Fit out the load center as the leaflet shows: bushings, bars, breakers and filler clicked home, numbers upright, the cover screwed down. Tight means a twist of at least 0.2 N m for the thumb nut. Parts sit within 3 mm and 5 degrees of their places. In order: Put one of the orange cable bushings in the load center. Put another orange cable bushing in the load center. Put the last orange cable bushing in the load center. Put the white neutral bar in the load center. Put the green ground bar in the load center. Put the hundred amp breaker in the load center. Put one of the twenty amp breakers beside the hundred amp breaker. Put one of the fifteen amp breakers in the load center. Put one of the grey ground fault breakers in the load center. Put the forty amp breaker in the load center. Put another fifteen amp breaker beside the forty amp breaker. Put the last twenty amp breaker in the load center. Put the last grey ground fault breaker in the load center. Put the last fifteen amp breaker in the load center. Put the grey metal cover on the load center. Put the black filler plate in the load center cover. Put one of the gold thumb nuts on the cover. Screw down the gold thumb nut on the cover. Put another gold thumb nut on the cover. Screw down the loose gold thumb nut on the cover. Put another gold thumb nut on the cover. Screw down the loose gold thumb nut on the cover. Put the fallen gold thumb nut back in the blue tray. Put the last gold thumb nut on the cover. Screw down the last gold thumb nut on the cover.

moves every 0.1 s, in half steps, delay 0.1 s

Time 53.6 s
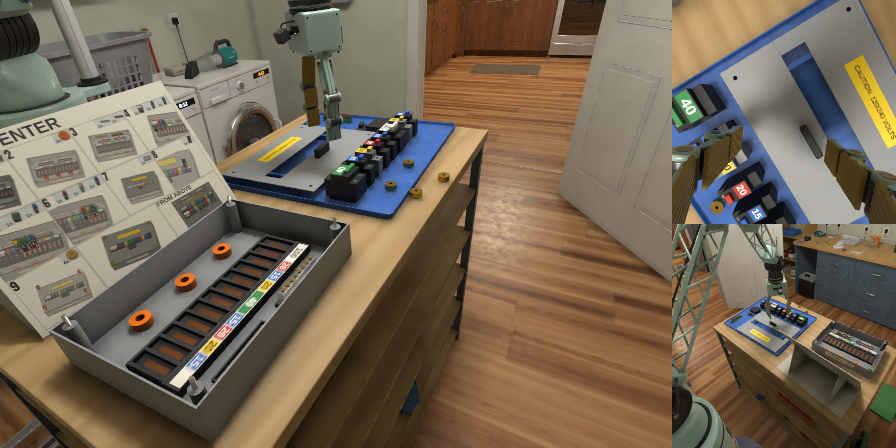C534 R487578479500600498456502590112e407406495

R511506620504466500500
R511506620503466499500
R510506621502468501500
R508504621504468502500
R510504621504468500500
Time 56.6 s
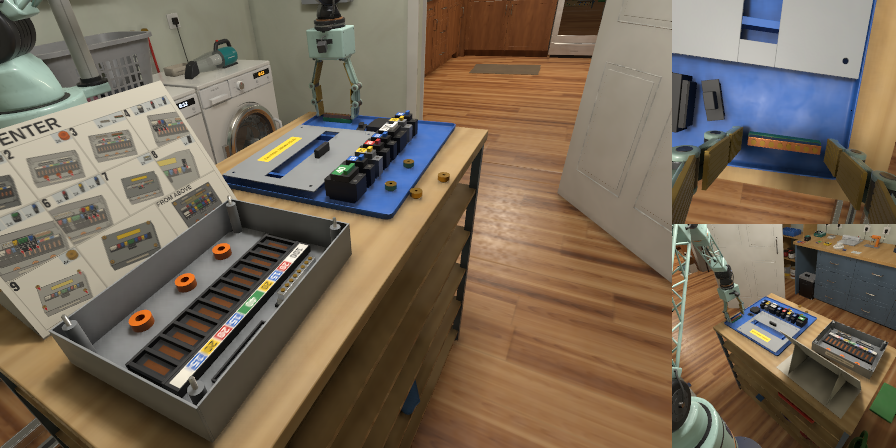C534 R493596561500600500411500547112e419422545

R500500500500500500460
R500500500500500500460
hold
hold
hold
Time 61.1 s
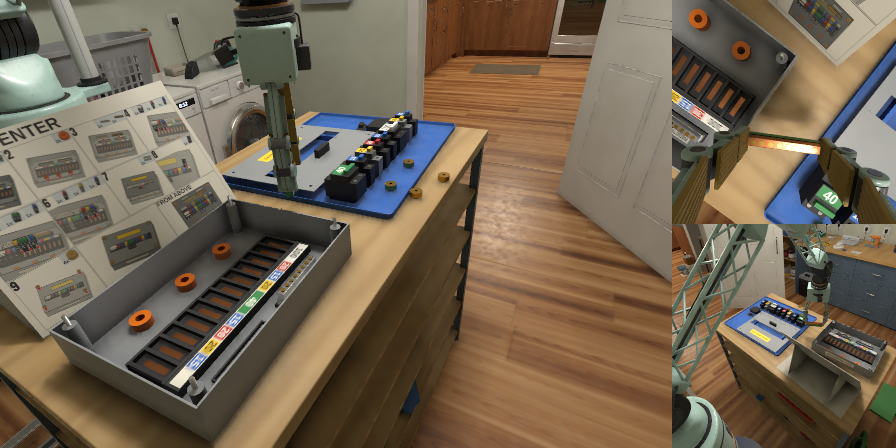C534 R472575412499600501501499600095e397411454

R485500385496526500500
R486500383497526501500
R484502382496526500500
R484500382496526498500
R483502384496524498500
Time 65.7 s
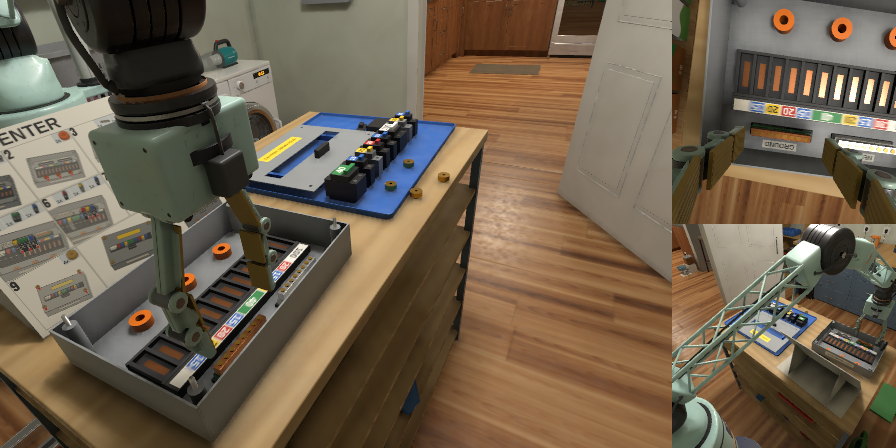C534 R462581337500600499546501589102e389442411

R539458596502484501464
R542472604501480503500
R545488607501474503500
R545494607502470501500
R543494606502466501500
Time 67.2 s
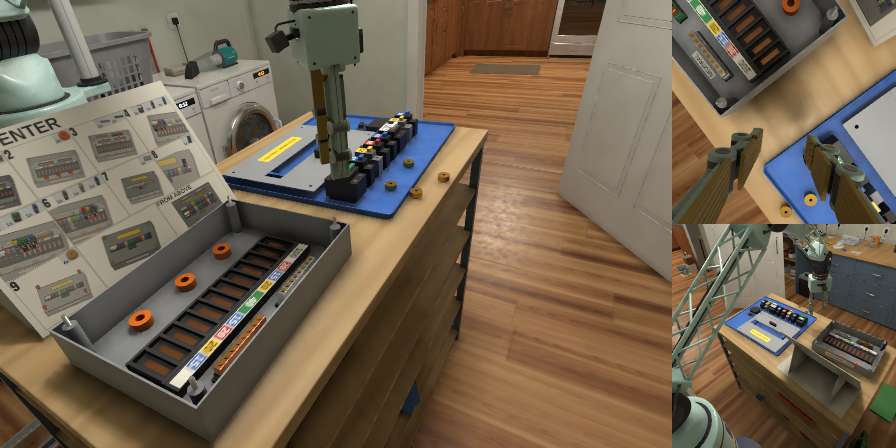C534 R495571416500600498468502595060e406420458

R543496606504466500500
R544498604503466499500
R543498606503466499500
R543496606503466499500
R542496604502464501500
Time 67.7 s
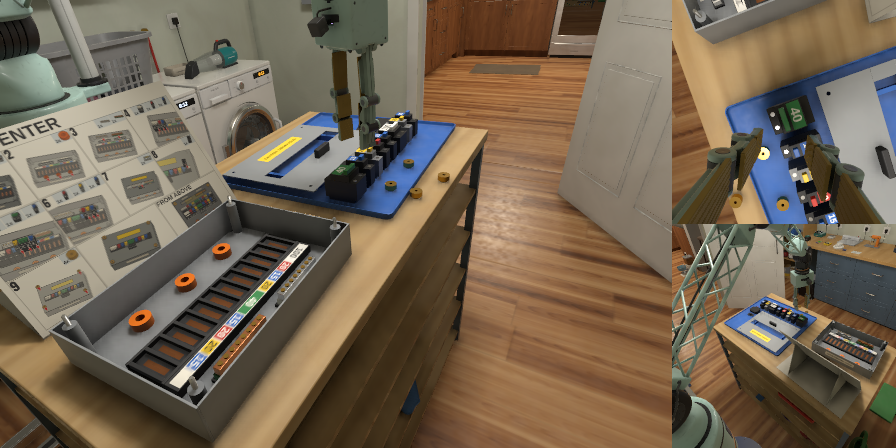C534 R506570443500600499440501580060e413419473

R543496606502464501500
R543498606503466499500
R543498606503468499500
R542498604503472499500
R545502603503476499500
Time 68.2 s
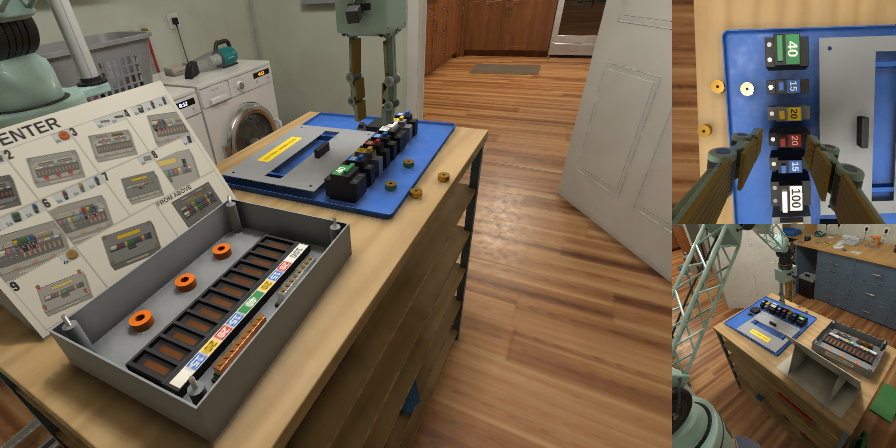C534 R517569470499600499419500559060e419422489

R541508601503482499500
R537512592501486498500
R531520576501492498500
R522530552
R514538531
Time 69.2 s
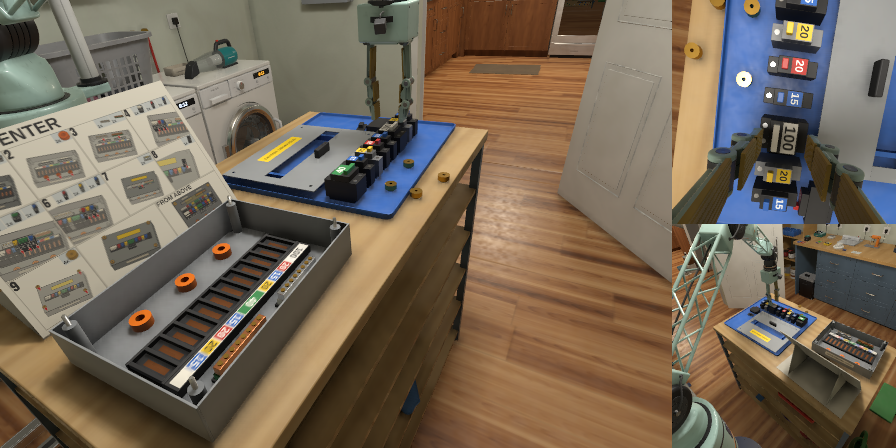C534 R528578496500600500411500547060e428432504

hold
R503512499
R503526499
R501536498
R501534498
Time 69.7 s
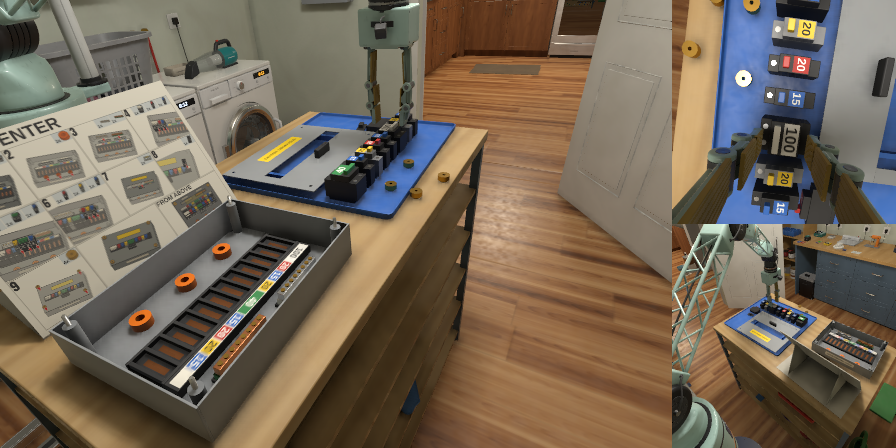C534 R528582496500600500412500547060e428433504

R500526500
R500520500
R500510500
hold
R500500500
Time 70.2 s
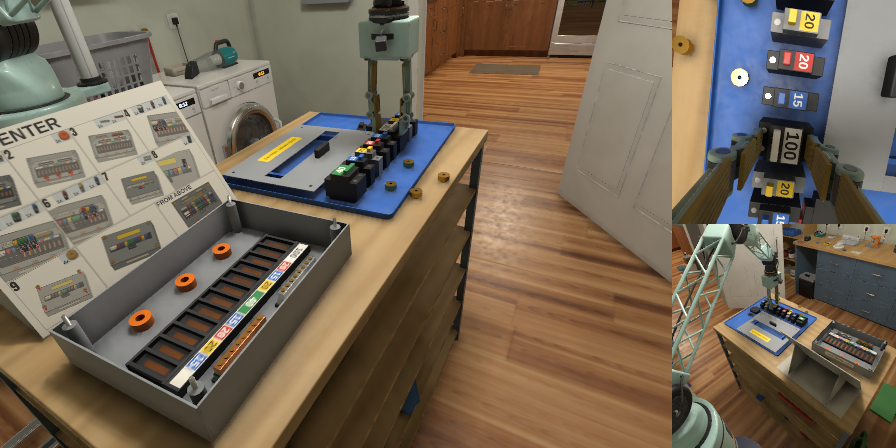C534 R528587495500600500412500547060e430437504

R500498500500500500460
R500498500500500500460
R500500500500500500460
R500500500500500500460
R500500500500500500490
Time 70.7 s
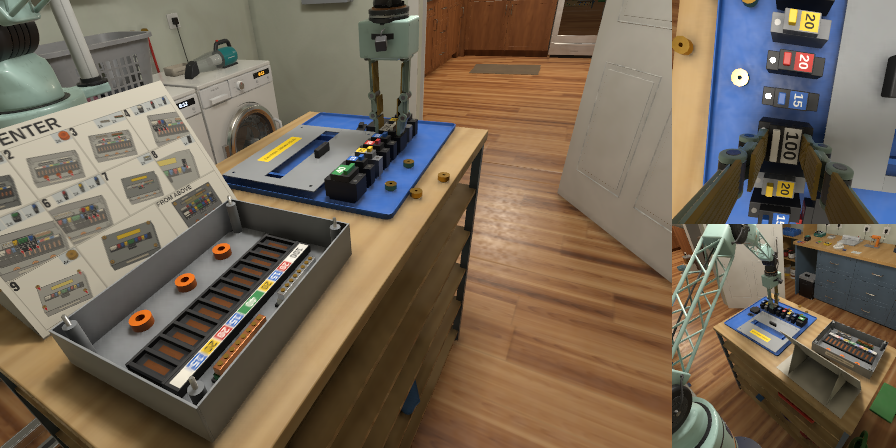C534 R528587495500600500412500547043e430437504

R500500500500500500490
R500500500500500500490
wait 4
R500482500
R500462500
R500426500
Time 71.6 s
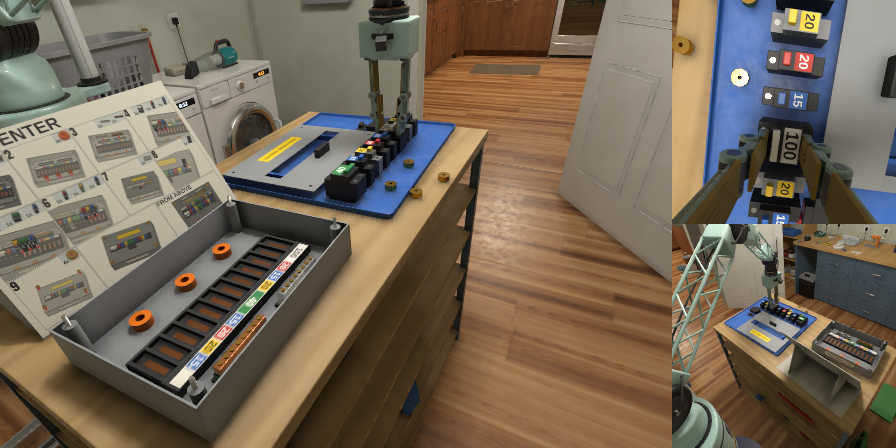C534 R528586495500600500412500547043e430436504

R498404499500504500500
R491396487500520500500
R479408468499540502500
R467438443501556503500
R456462424501564503500
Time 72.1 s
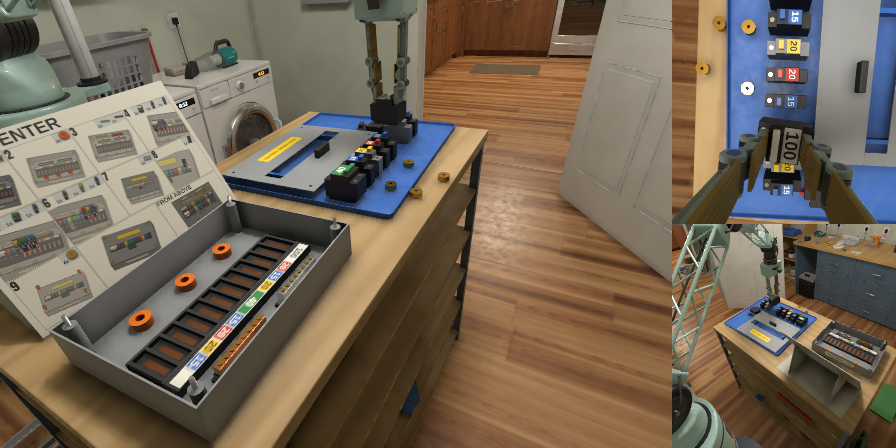C534 R526564493501600499419501559043e422423503

R447482414502568501500
R447488411502570501500
R447494411499570502500
R449496410498568504500
R448498412498566504500
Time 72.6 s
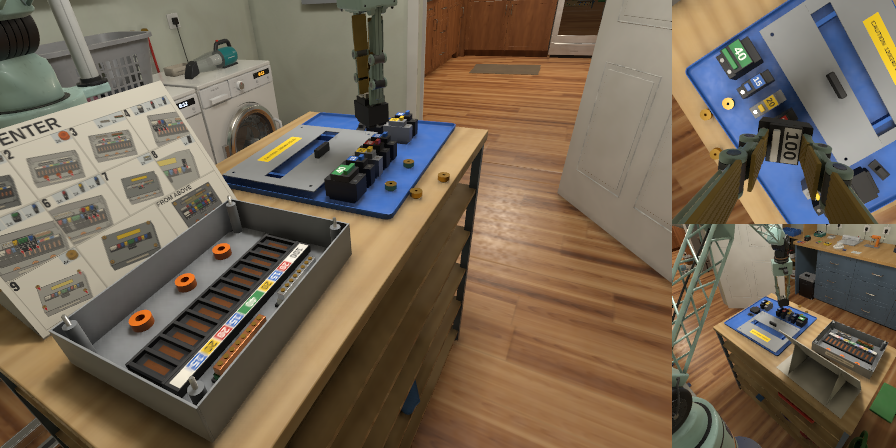C534 R514559471501600501467500594043e413414491

R447498411498568504500
R448498412499568502500
R447498414499568502500
R448498412499568502500
R447498411499568502500
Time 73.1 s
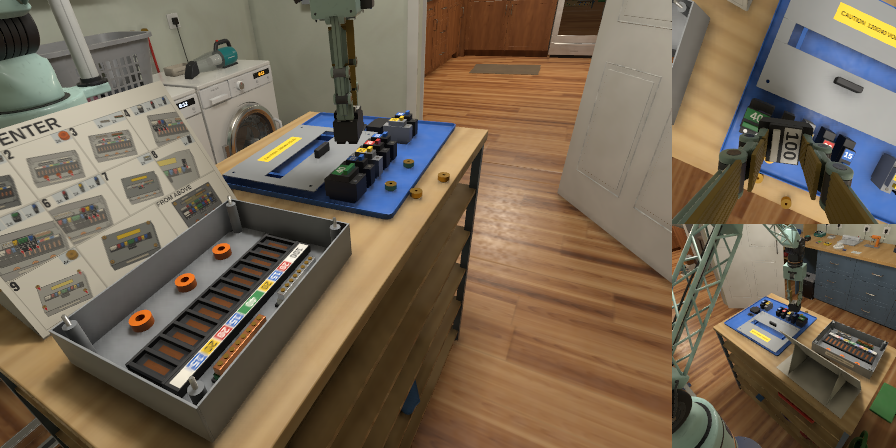C534 R500559449501600501528499596043e406409479

R447496411499568502500
R446498413499568502500
R448498412496568503500
R448498412496566503500
R448500412499568502500
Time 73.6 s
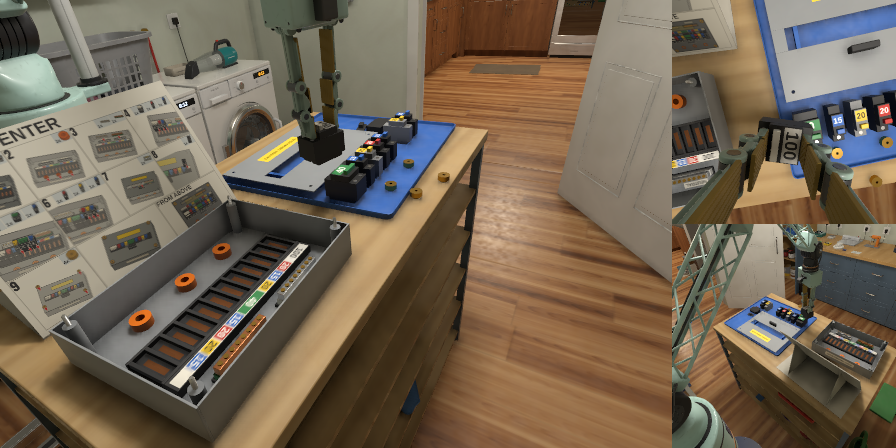C534 R486559426501600501578499562043e398406466

R447500414499568502500
R448502412499568502500
R448506412497568501500
R449516415497566501500
R451526420497566501500
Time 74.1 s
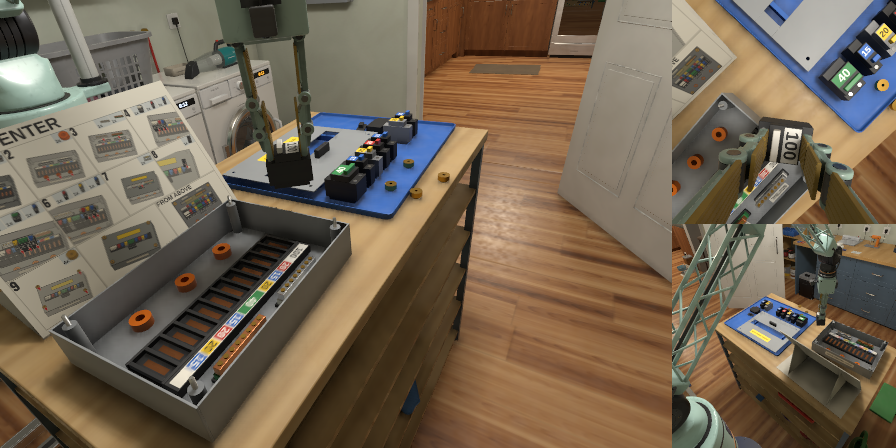C534 R473559404500600501600500506043e391406453

R462540436497560501500
R471550453497552501500
R485552475497536501500
R493548490497522501500
R500538500
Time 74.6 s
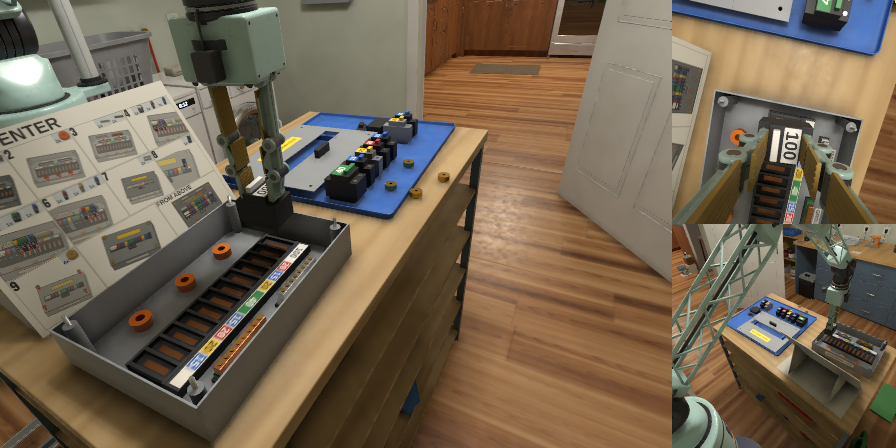C534 R464570389500600501591500458043e390411442

R501526503
hold
R500504500
R500498500
hold
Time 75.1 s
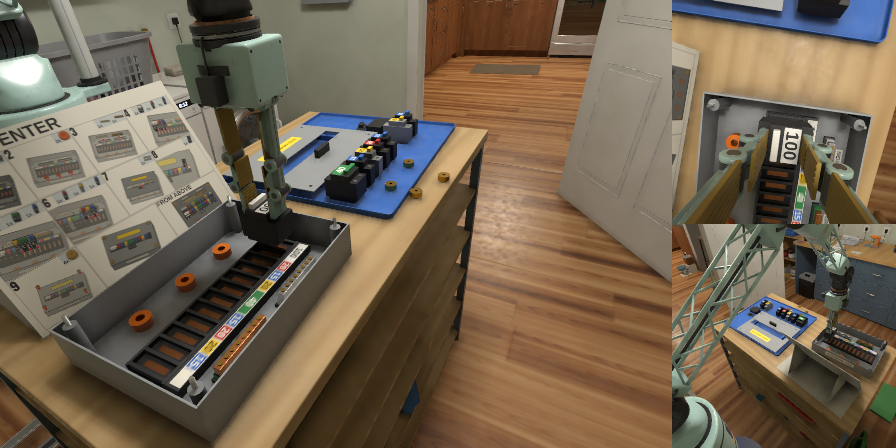C534 R464576389500600500589500454043e392414441

hold
R500504500
R500512500
R498520499500502500500
R498520499
R500520500
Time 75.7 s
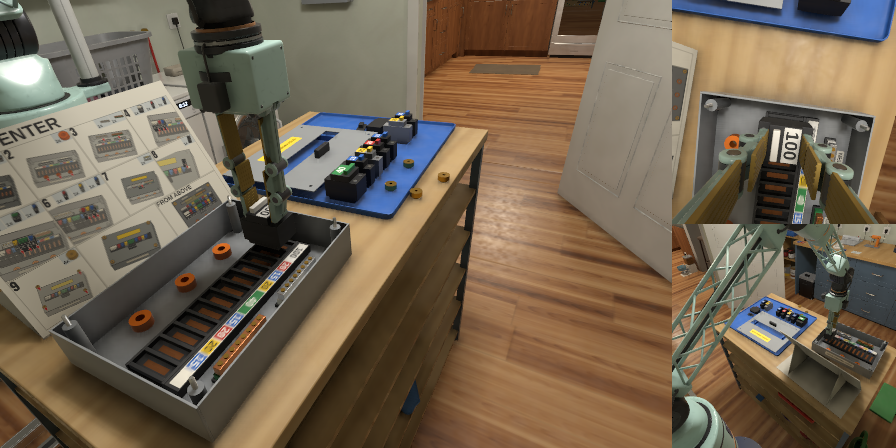C534 R464579389500600500589500454043e393415441

R500520500
R500522500
R500522500
R500518500
R500522500
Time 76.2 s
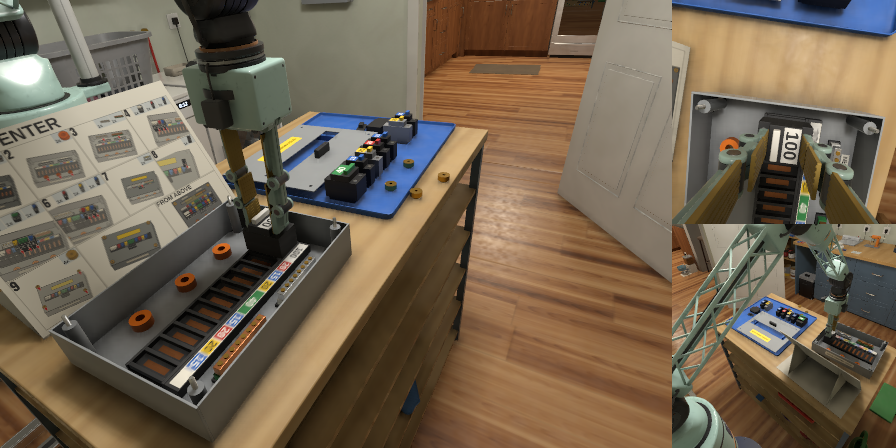C534 R464584389500600500589500454043e394418439

hold
hold
R500510500
R500502500500500500511
R500498500
hold
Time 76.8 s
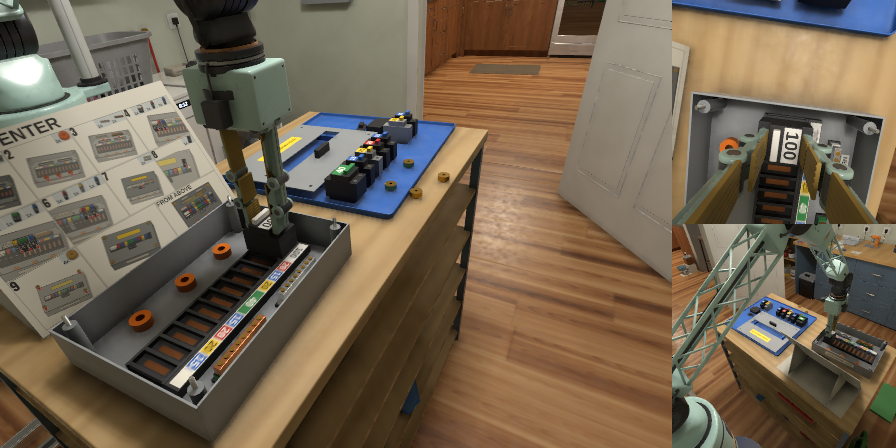C534 R464584389500600500589500454043e394418439

hold
hold
hold
R500484500
R501464503
R509442519500498500500
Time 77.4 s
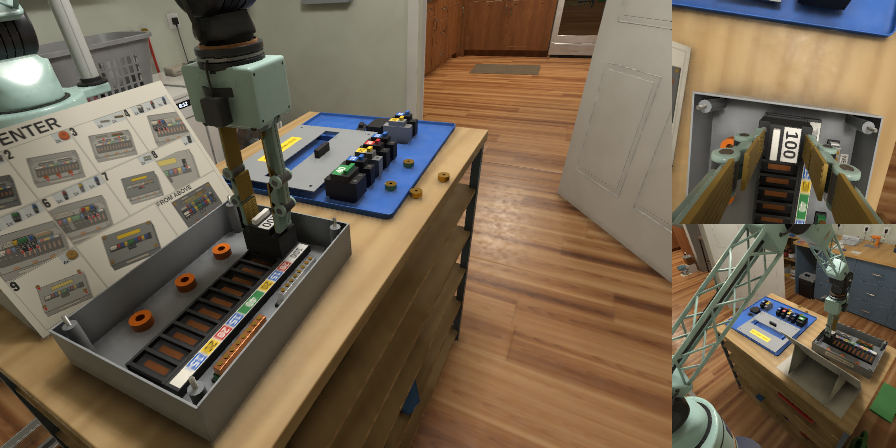C534 R464582389500600500589500454054e394417440

R519434540501496498530
R531450570503492499500
R538474593504486500500
R548498606509478500500
R547504608512472499500
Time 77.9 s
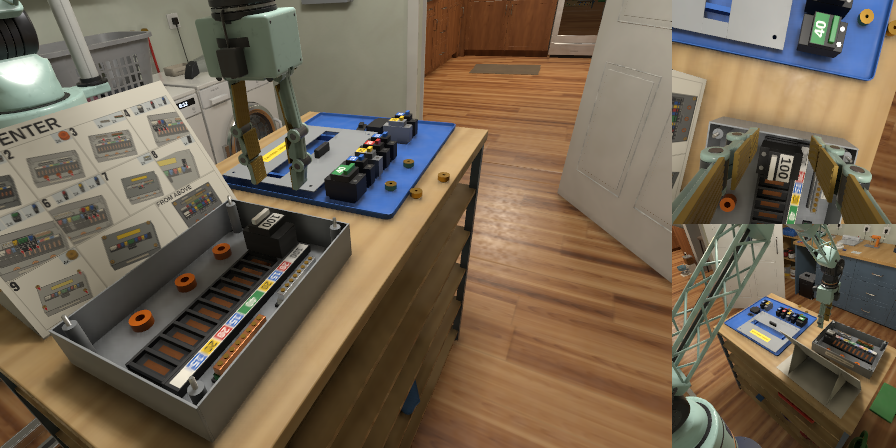C534 R471570405501600501592499460077e392409449

R546506605512468497500
R545508607515464496500
R547510608517460497500
R546510605517460497500
R547510608518460499500
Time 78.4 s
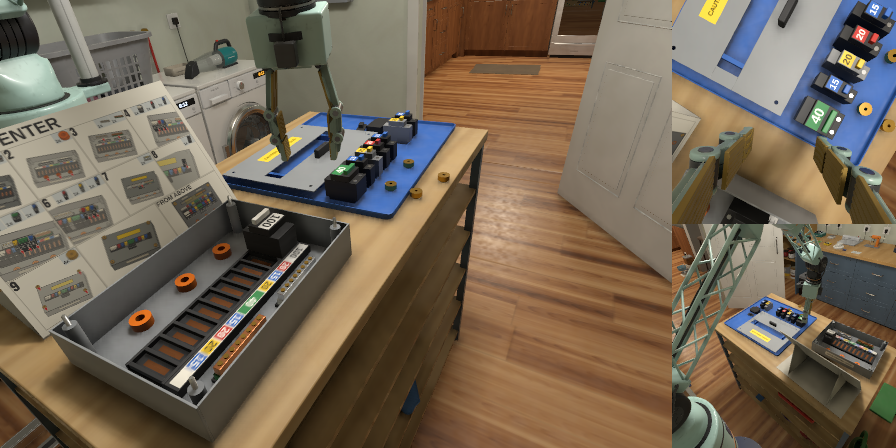C534 R483572432501599511600500491084e400411461

R547508608518462499500
R548510606517462501500
R547510608517462501500
R547510608517460501500
R545510607516460503500
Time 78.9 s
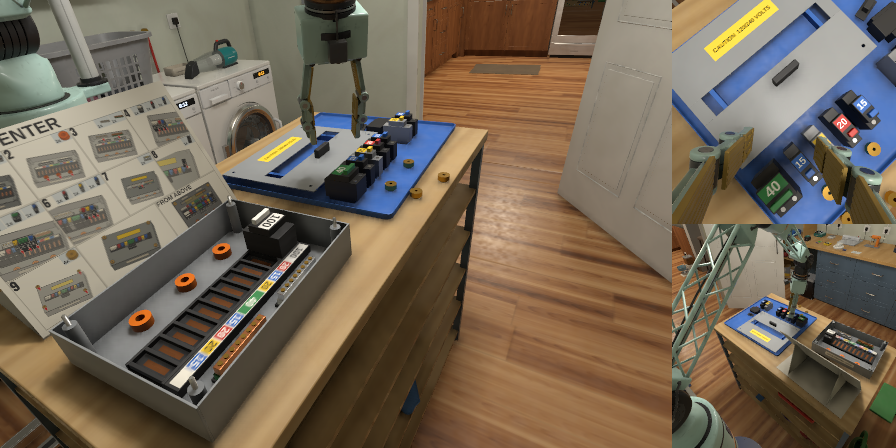C534 R495574459493597522597501525084e411418471

R546510605516462503500
R547510608517462506500
R548510606516462508500
R548512606515462507500
R545512607515462507500
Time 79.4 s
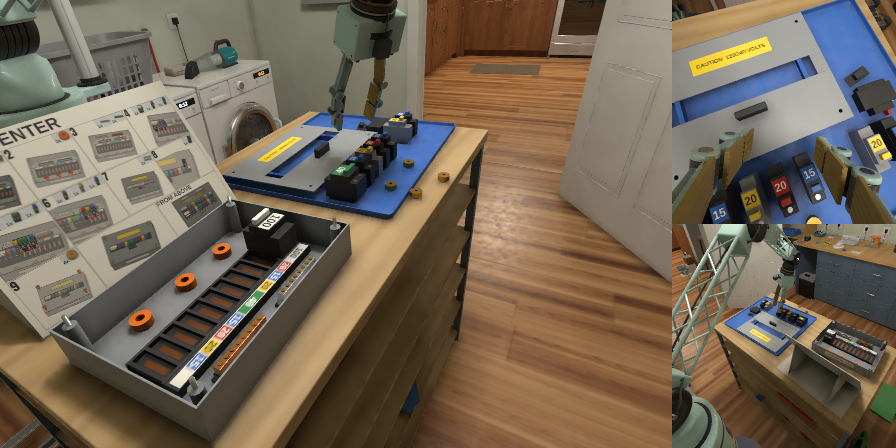C534 R507576486479594528582502557084e425433483

R545510607514462509500
R547512608511462510500
R545514607511464510500
R544516604510470507500
R544522600508478506500
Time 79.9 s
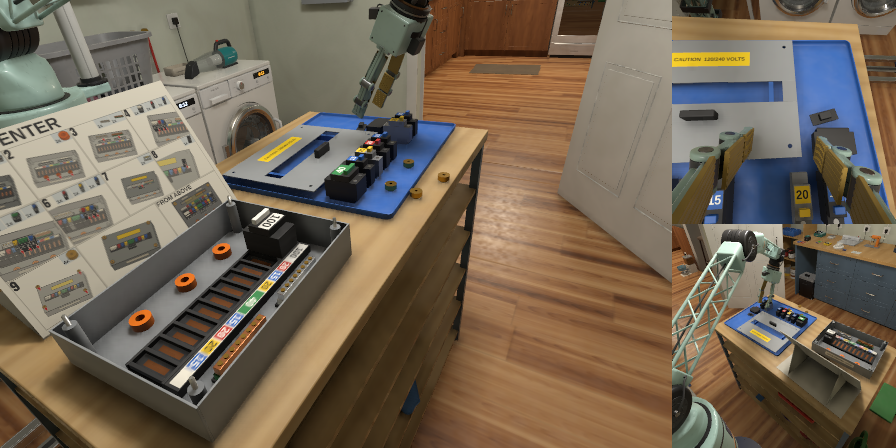C534 R518578513462589526559501581084e439457500

R539526591506484505500
R533534577505490504500
R522540552
R513542533
R507536514504500500500
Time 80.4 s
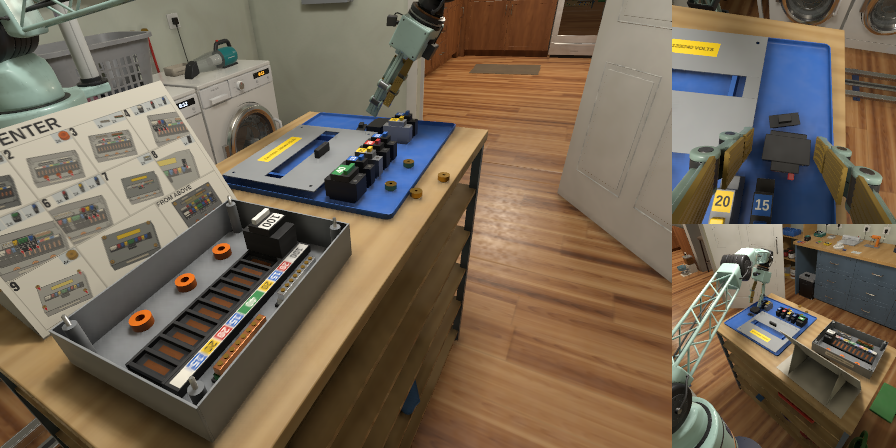C534 R527585532456587523549502587084e448484514

R503528504
R500516500
R501504498
hold
hold
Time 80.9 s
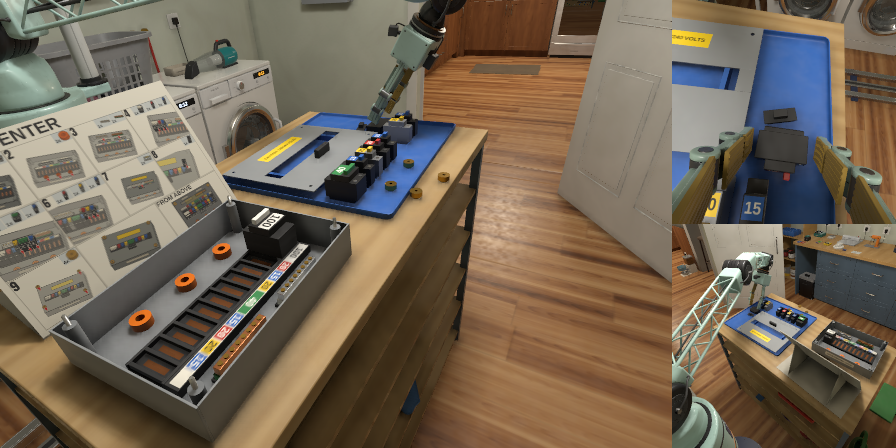C534 R527590533456587524549500587084e449491514

R501508498
R502516496
R501522498
R501522498
R500518500
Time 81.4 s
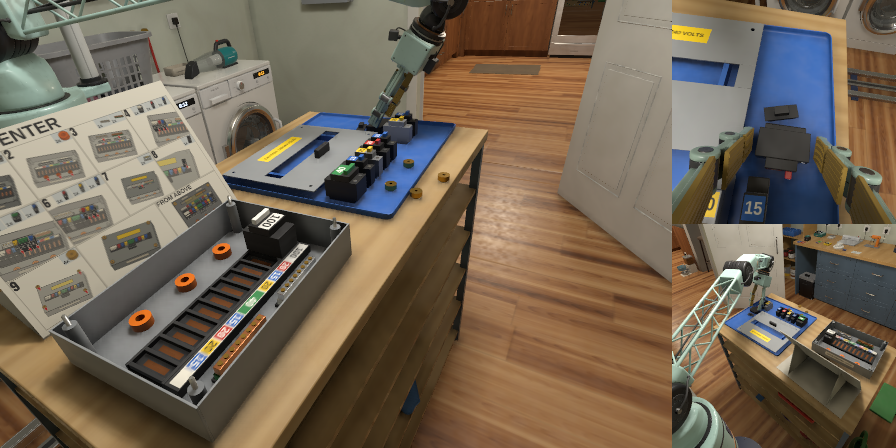C534 R527593533456587525549500587084e449492514

R500514500
R500506500
hold
hold
R500500500501500498460
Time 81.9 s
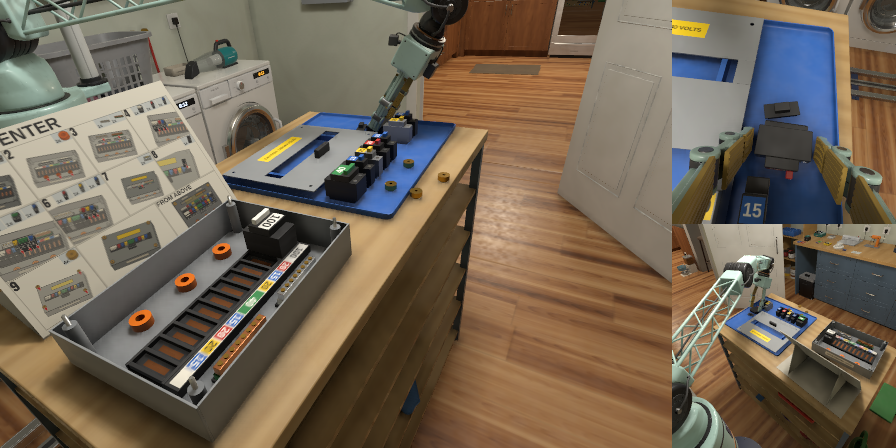C534 R527595533456587525549500587084e449494514

R500500500500500500460
R500498500500500500460
R500502500500500500460
R500500500500500500490
R500500500500500500490
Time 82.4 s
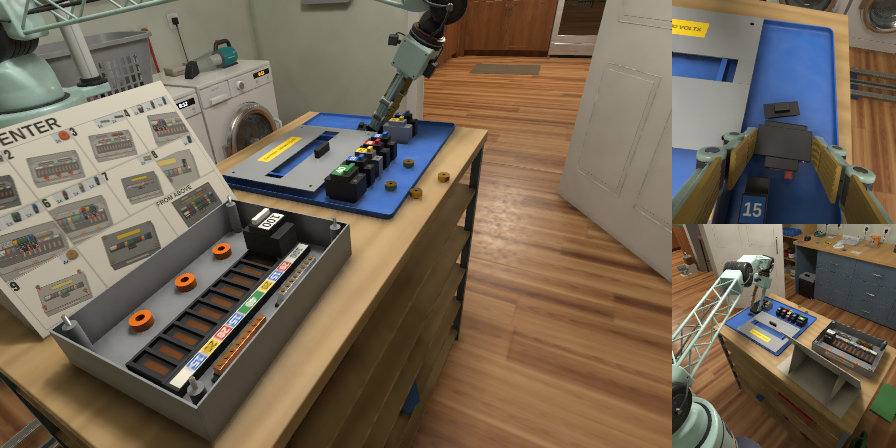C534 R527595533457587525549500587075e449493514

R500500500500500500490
hold
hold
hold
hold
R500484500
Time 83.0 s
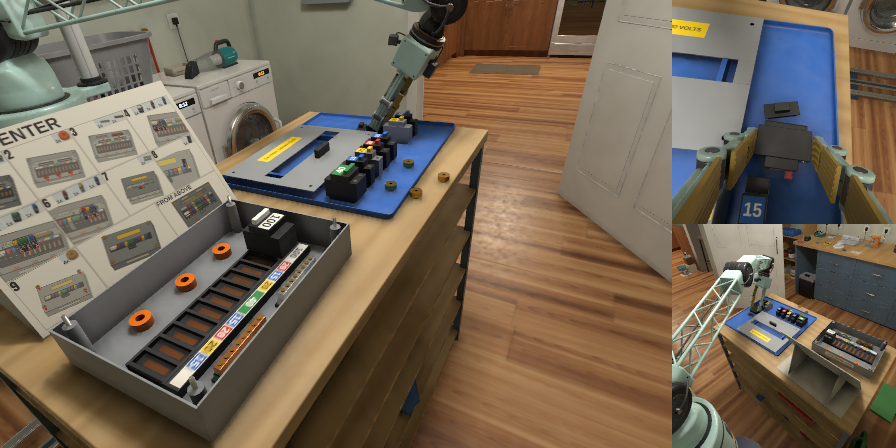C534 R527595533457587525549500587075e449494514

R500462500
R500426500
R499406497497496496500
R497406479495490491500
R492422461492482485500
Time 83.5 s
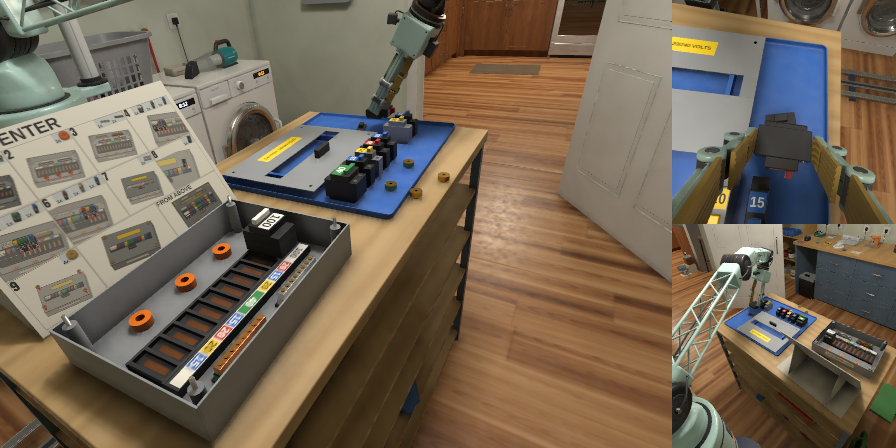C534 R527580532458588524548499588075e448484514

R488438441491478482500
R482452421489476477500
R479464402488474474500
R476476390488472473500
R476484385491470472500
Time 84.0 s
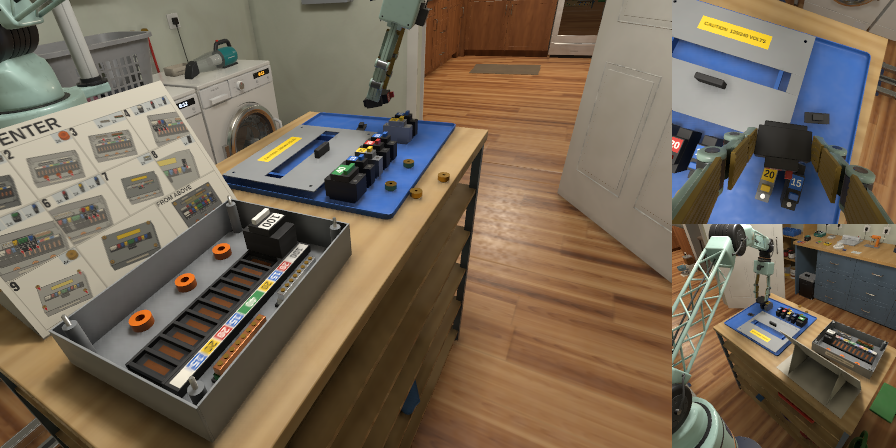C534 R523568513471595510529499596075e438451511

R475488383491470472500
R475488383492470470500
R475490383494472471500
R474492384496472471500
R473492382498472471500
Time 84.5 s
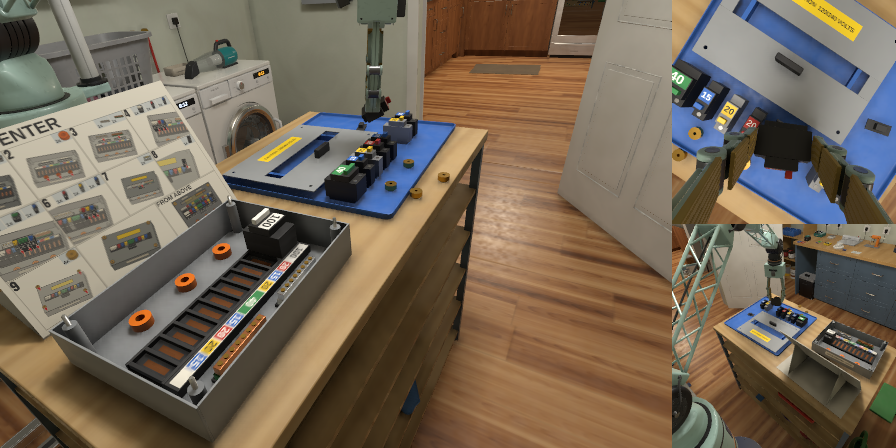C534 R516566484495600501503499600075e422423499

R473492384500472471500
R468492384502472472500
R466494387504472473500
R466494398505474476500
R465494409504478478500
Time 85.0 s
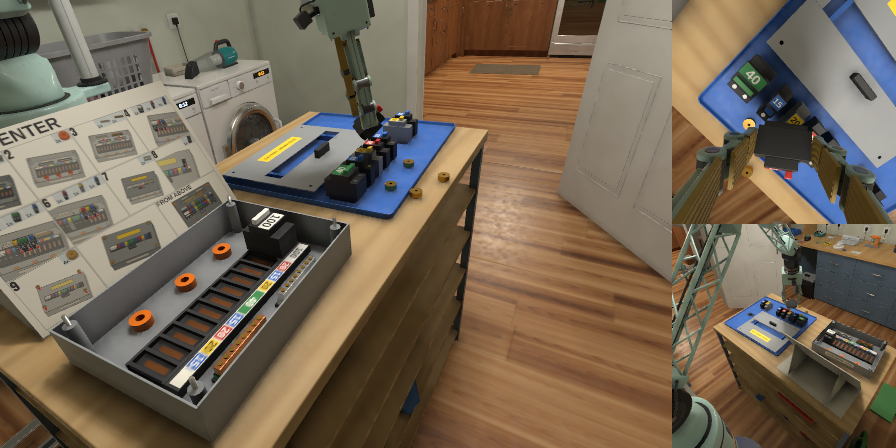C534 R508565455520598505477500597075e406408481

R464498417505480480500
R462500421507480481500
R461498422508478482500
R458496423511478481500
R453498425511478481500
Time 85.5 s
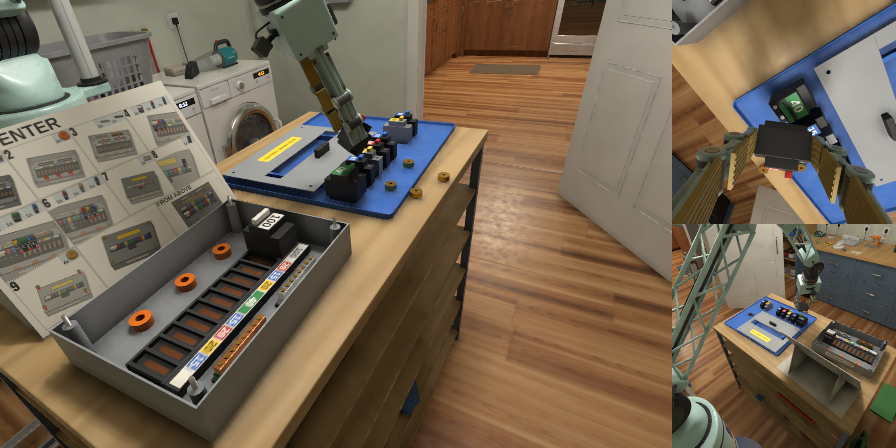C534 R499564434535593515459500591075e395404463

R450500422512476479500
R443500414515474478500
R435500408517472477500
R430502404519470478500
R431502402519470478500
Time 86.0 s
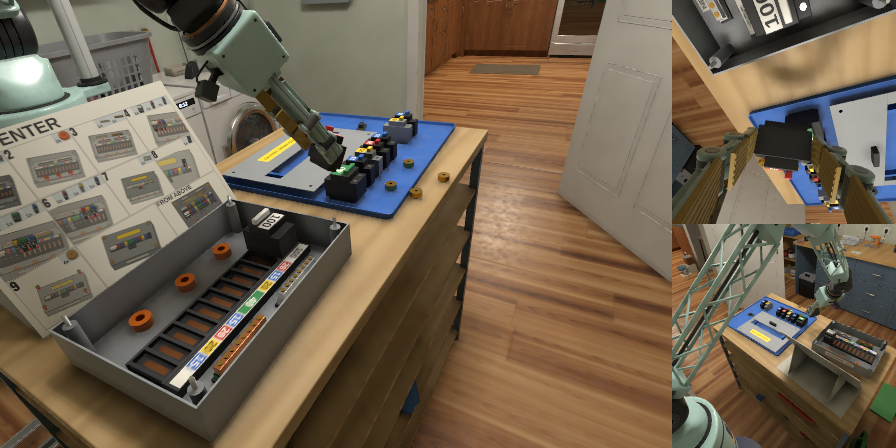C534 R484564413546582534440501580075e384408440

R431502402523470480500
R432502404523470480500
R430506404525470481500
R431510406525472481500
R437520413525474483500
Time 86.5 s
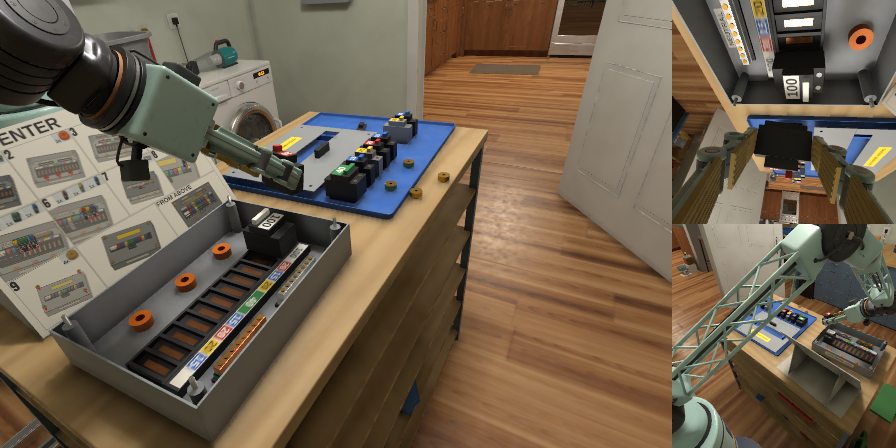C534 R466564388546566559421500561075e374426410

R441530422525474485500
R458550443521480488500
R475570468515486492500
R491576491509494495500
R498568499
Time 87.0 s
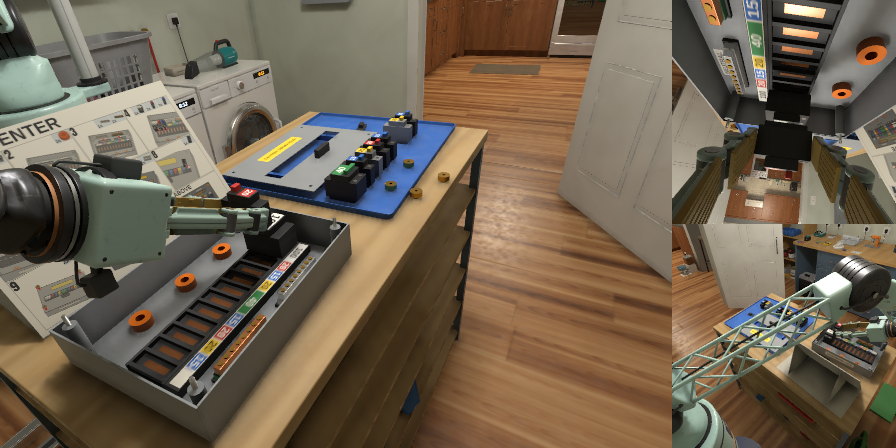C534 R455575373540551576411500546075e371458388

R499548502
R499532502
R499516502
hold
R500502500
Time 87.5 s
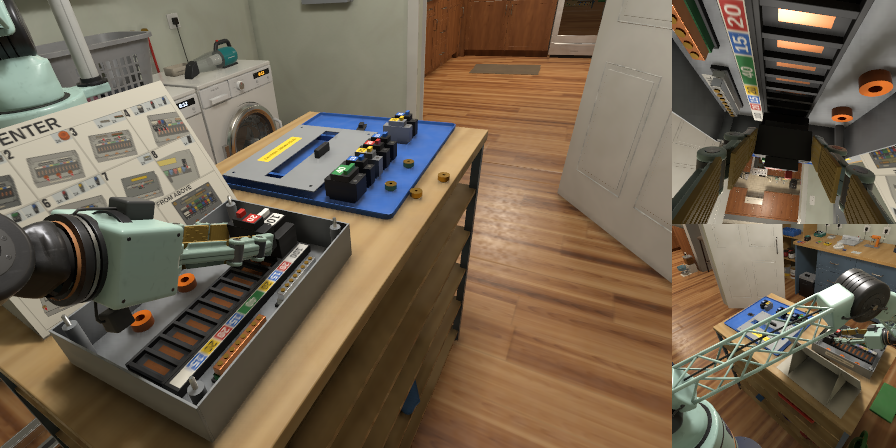C534 R455585373540550577411500546075e372468385

hold
hold
hold
R501504503
R503510504
R503518504
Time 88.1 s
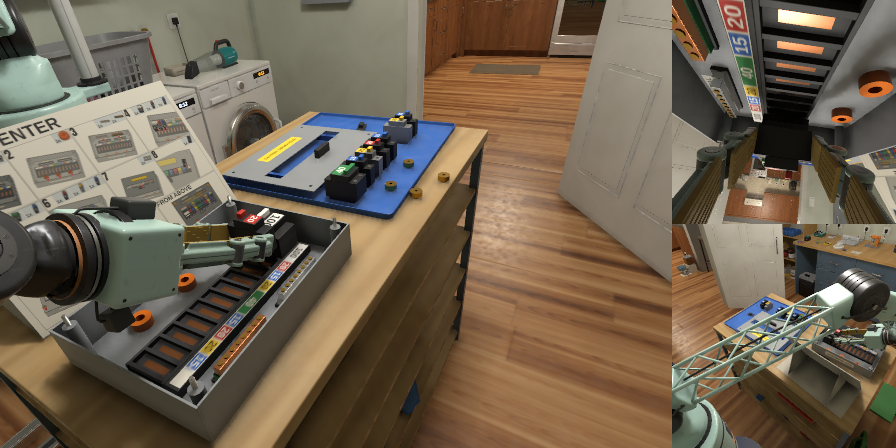C534 R455585373540550577411500546075e372467385

R504520502
R502522501501500498500
R500522500
R499522502
R499520502
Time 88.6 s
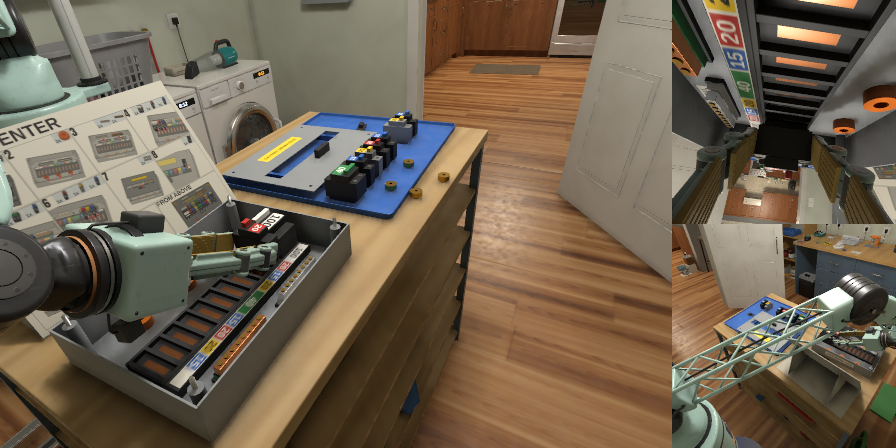C534 R456590374540550577411501546075e373472384

R501520503
R501518503
R501518503
hold
hold
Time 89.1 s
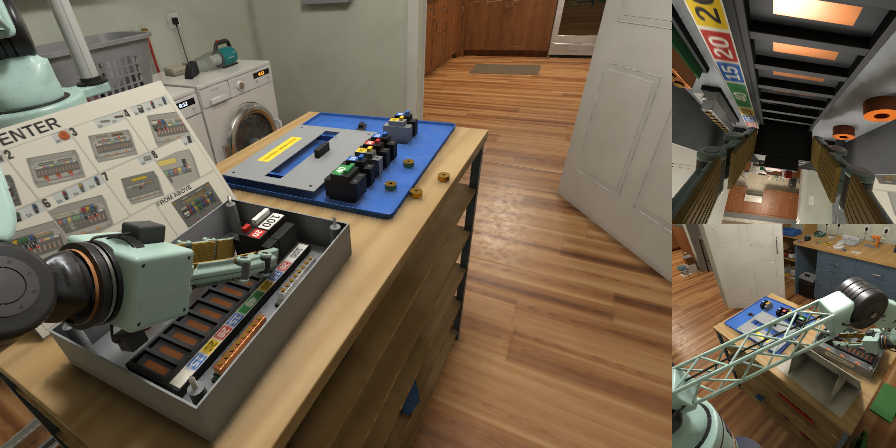C534 R456593374541548578411501546075e373475383

R501508503
R502500501496500503511
R500498500
hold
hold
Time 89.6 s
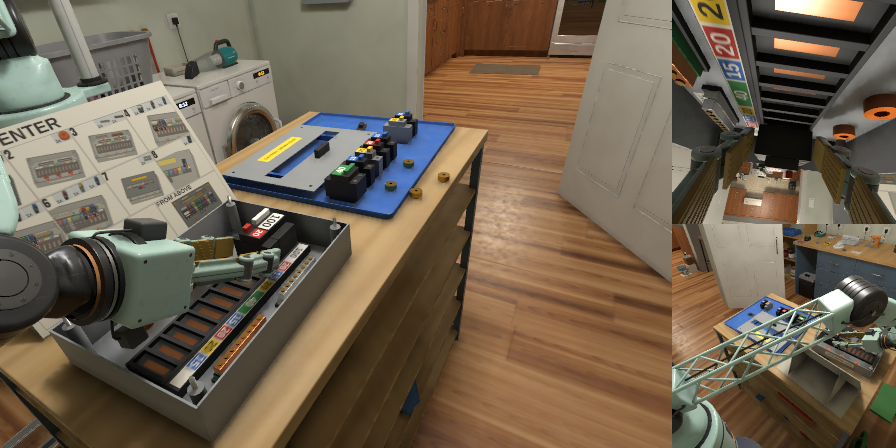C534 R456592374540550577411500546086e373473384

hold
hold
R500482500
R500462500
R500430500
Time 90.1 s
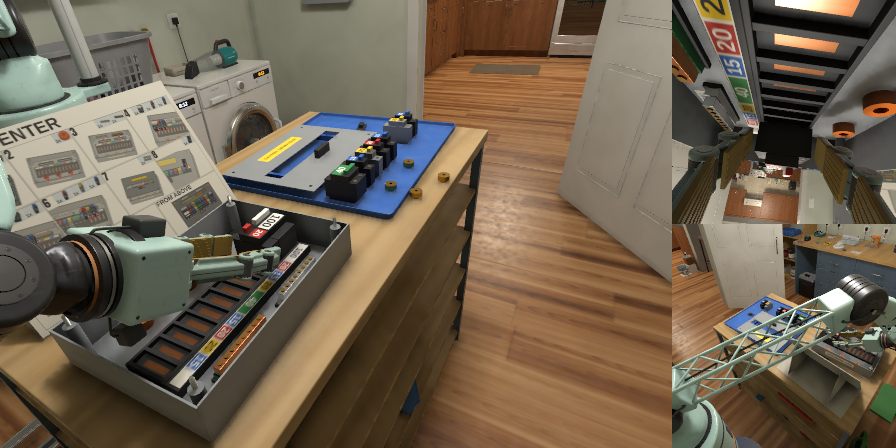C534 R456590374540550577411500546086e373472384

R503410504497498501474
R518412528489498506500
R536432556479500512500
R552458584473500516500
R556476592467498518500
